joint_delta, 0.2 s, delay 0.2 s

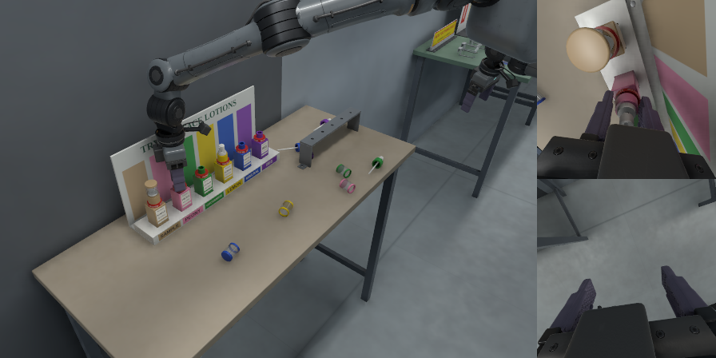R joints -29 10 -7 129 -5 -89 1, 299 -238 933, 19 -6 -98, 25 -96 11, 94. L joints 42 75 -77 35 -60 19 141, 264 791 931, 0 0 -100, 100 -6 0, 37. Torso joints 578. Base. Camera -647 919 1611, 73 -31 -60, -39 -92 0

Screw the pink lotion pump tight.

R500500500499500501500500 L504501491502504503515479 B500500500
